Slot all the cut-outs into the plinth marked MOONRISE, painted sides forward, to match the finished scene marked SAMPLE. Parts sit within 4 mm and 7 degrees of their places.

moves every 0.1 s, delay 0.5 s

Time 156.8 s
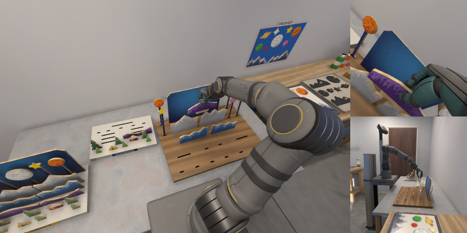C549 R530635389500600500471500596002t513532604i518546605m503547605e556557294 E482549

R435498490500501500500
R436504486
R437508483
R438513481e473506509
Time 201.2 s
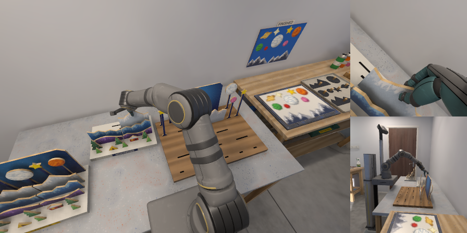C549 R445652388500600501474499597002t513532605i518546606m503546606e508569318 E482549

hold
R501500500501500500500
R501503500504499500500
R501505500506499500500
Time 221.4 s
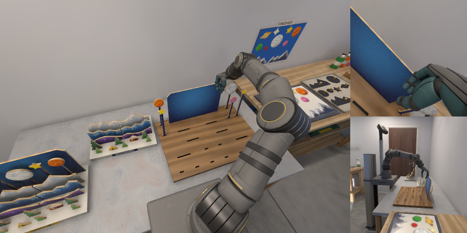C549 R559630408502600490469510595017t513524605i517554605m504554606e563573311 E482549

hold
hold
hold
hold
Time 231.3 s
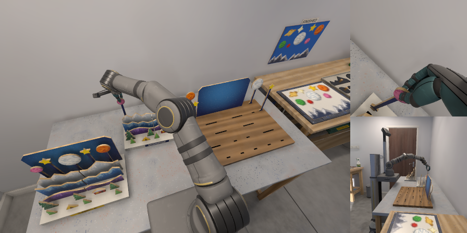C549 R431636397500600500474500597001t513533604i518546605m504547605e500580322 E482549

R506509495501499501500
R508512494501499502500
R507511494501499502500
R505507496
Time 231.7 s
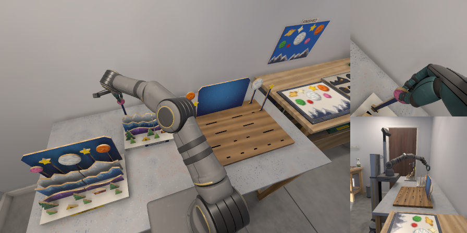C549 R431636397500600500474500597001t513532605i517546605m503546605e500580322 E482549

hold
hold
hold
hold
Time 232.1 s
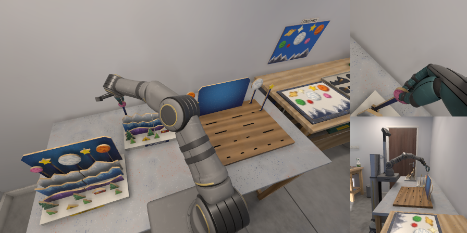C549 R433639396498600501473498596001t513532605i517546605m503546605e502577322 E482549

hold
R501500501500499501500
R501503501
R501505500
R500506500
R500506500
R501506500
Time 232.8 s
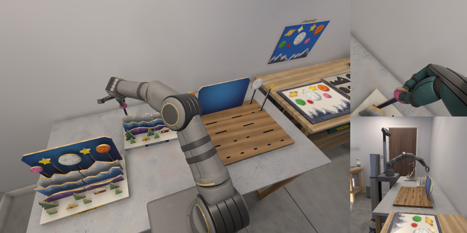C549 R433641395497600502473498596001t513532605i517546605m503546605e504576321 E482549

R501506500t500513495m501497498
R501506500
R500505500
hold
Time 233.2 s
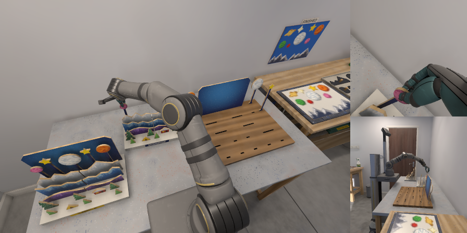C549 R433642395496600502472497596001t513532605i517546605m503546605e504576321 E482549

hold
hold
Rt501509497i500493497m500497499
Rt500502499i500498499m500499499
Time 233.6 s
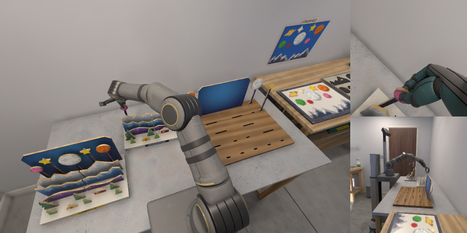C549 R433645395496600502472498596001t513532604i517546605m504547605e503577322 E482549

Rt500499500i500501500m500501500
Rt500499500i500502500m500502500
Rt500499500i500502500m500502500
Rt500498500i500502500m500503500
Rt500494500i500506500m500506500
Rm500504500
hold
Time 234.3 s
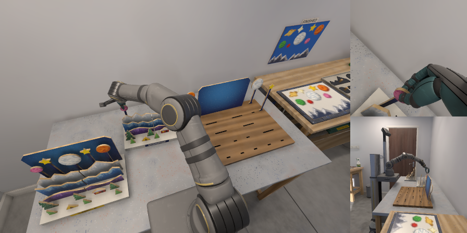C549 R433646395496600502472497596004t513531605i517547606m504548605e503577322 E482549

Rm499501500
hold
hold
R501498500
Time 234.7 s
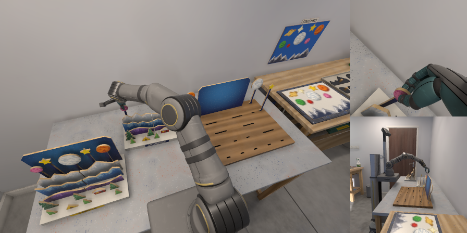C549 R433646395496600502472497596012t513527605i518552605m504552605e503577322 E482549

R501490500
R503483500
R512480500
R524483500499500499500
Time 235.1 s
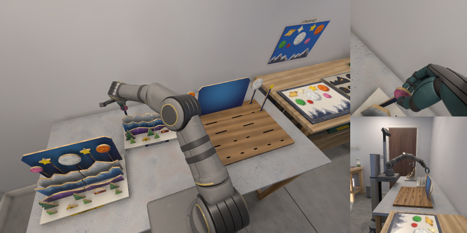C549 R433646395496600502472497596017t513525605i518554606m503554605e503577322 E482549

R541483500
R554483500498500499500
R562484500498500499500
R564485500497499499500e541478486
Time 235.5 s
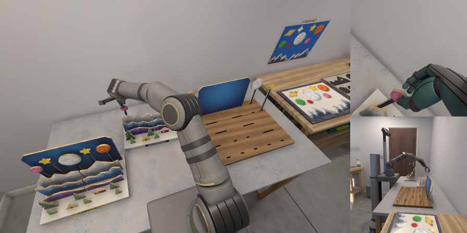C549 R434642395496600502472497596017t513525605i518554606m503554605e504576321 E482549

R565487500497499499500e540482486
R565489501497500498500e537485485
R565491501496500498500
R564492501496500498500
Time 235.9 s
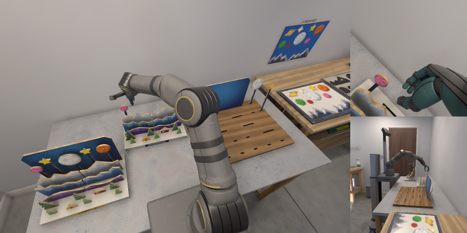C549 R449636395498600500472499596017t513525605i518554606m503554605e513568318 E482549

R565493500495499497500
R565494500495499497500
R565495501
R565496502e529500488
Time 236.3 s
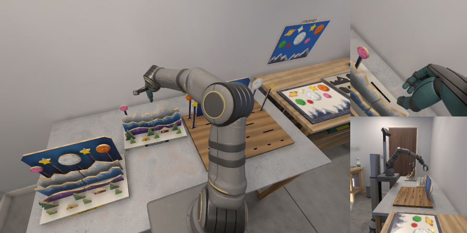C549 R473631395499600497471502596017t513525605i518554606m503554605e527560312 E482549

R562497502e528502489
R556499503e525504491
R541502502e518504495
R524505502
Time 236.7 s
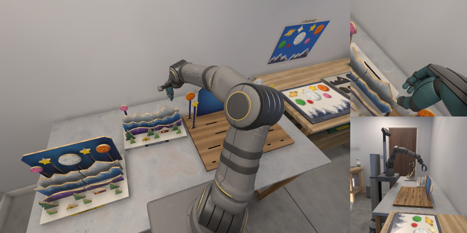C549 R497629394502600492470509595017t513525605i518554606m503554605e538557307 E482549

R510505501
hold
R501501500
hold
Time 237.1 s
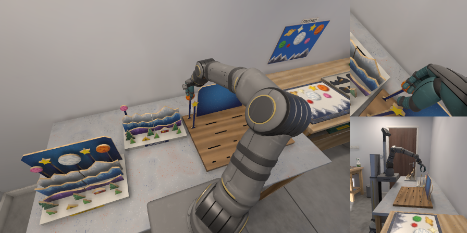C549 R519628395502600491470509595017t513525605i518554606m503554605e548558302 E482549

hold
hold
hold
R499500501
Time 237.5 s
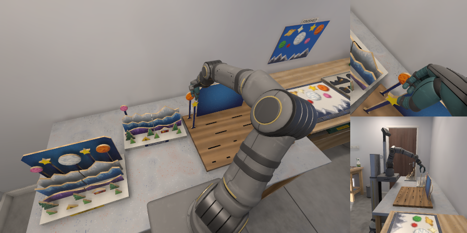C549 R524629395503600491470509595017t513525605i518554606m503554605e551559302 E482549

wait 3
R500509498
R500518497
R500524496
R501522497
R501515498
hold
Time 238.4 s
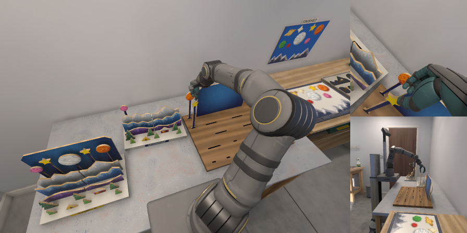C549 R524629395503600491470509595017t513525605i518554606m503554605e551559302 E482549

hold
Rt500503500i500496500m500498500
Rt500506500i500494500m500496500
Ri500494500m500496500
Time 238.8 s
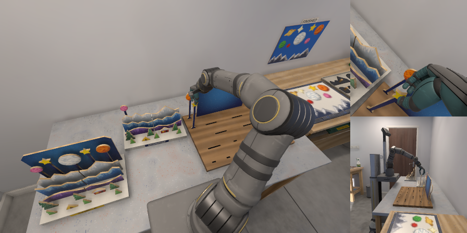C549 R524637394502600491470509595017t513525605i518554606m503554605e551560303 E482549

Rt500505500i500494500m500495500
Rt500505500i500494500m500495500
Rt500505500i500494499m500495500
Rt500500499i500499499m500495500
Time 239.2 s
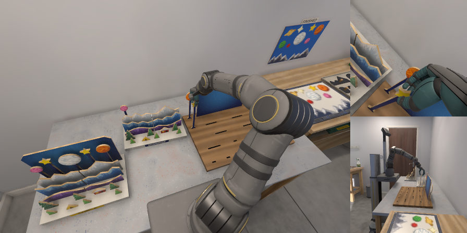C549 R524639394503600491470509595016t513525605i518554606m503554605e552560304 E482549

Rt500504499i500496499m501500500
Rt501510497i499493498m500499499
Rt501515495i499490497m500498498
Rt501515495i499490496m500497498
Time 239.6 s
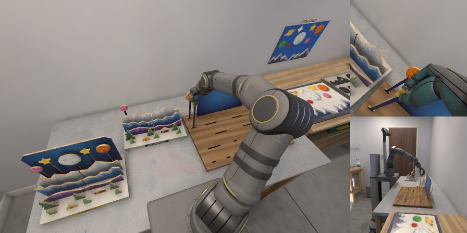C549 R524639394503600491470509595004t513531605i518547606m503548605e552560304 E482549

hold
Ri499490496
hold
R500498501
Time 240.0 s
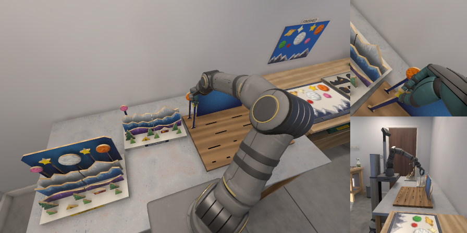C549 R524638394503600491470509595003t513531605i518546606m504547605e552560304 E482549

R500491501
R499482501
R495472501
R490465501501501500500
R482456502503502501500
R475448504505503502500
R469445508506503502500
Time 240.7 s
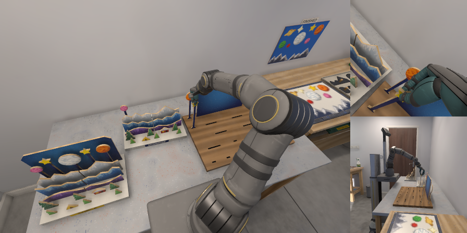C549 R524638394502600491470510595002t512532605i517545606m503547605e551560303 E482549

R466447513506503502500e485496501
R462455523504502501500e487506518
R459465531502501501500
R456476536
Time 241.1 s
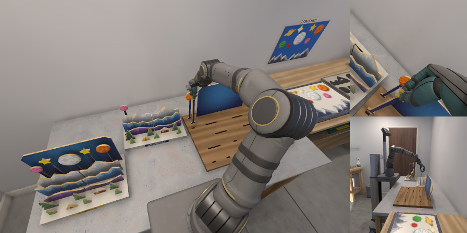C549 R520625394502600492472508596002t512532605i517545606m503547605e548556300 E482549

R454487533
R451500523501501500500
R447511512
R444521501
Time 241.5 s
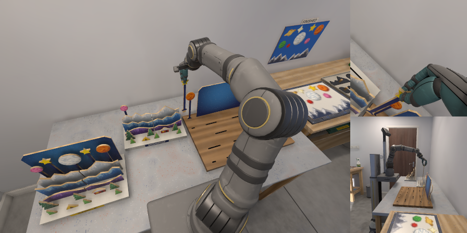C549 R508606399500600500475500597002t512532605i517545606m503547605e542555301 E482549

R443528494
R445533490
R448537488
R450539486t503513495m500496498e478512506
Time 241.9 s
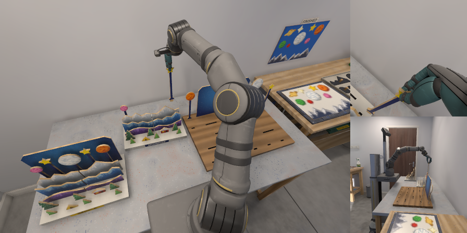C549 R491600411499600499475501597002t512532605i517545606m503547605e533563316 E482549

R452539485e478513506
R457536485
R464531486
R476524490
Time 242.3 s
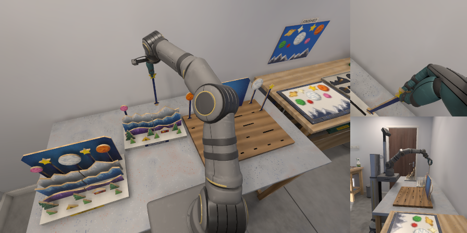C549 R470609410500600500476500597002t512532605i517545606m503547605e522567320 E482549

R487518494
R496510498
hold
hold
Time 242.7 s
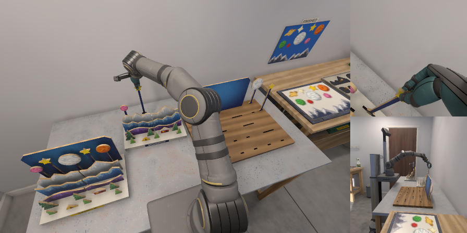C549 R452624405500600500476500597001t512532605i517545606m503547605e514572322 E482549

hold
hold
hold
hold
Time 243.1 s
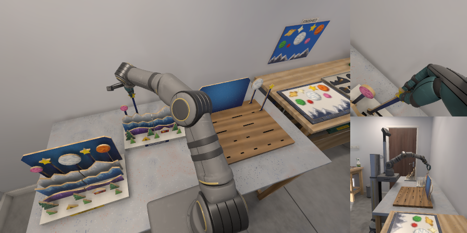C549 R445632402500600501476499597001t512532605i517545606m503547605e510574322 E482549

R501499500
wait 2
R502500497501500501500
R503501493501501502500
R504502491502502503500
R503502491502502503500
R503501494
hold
R501500500
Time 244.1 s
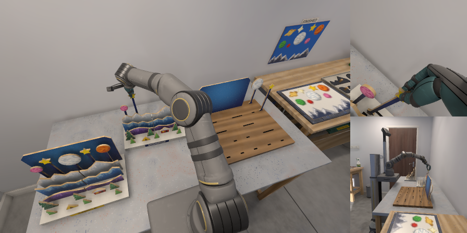C549 R445632402499600501476499597001t512532605i517545606m503547605e510573322 E482549

hold
hold
hold
hold
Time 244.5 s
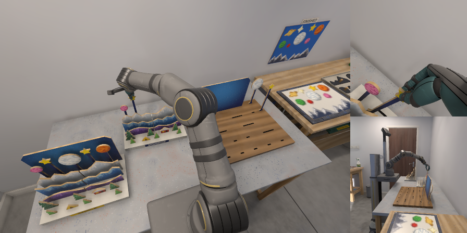C549 R446632399496600503478496597001t512532605i517545606m503547605e512569319 E482549

R500500500500501500500
R500502500
R500504500
R501506500
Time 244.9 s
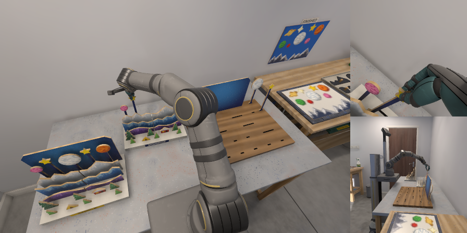C549 R446633398496600503478496597001t512532605i517545606m503547605e512569319 E482549

R501507500
R501507501
R501506501
R501506500
hold
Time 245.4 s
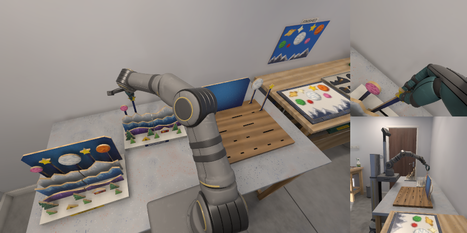C549 R446633398496600503479496598001t512532605i517545606m503547605e511570319 E482549

R500502500
hold
hold
hold
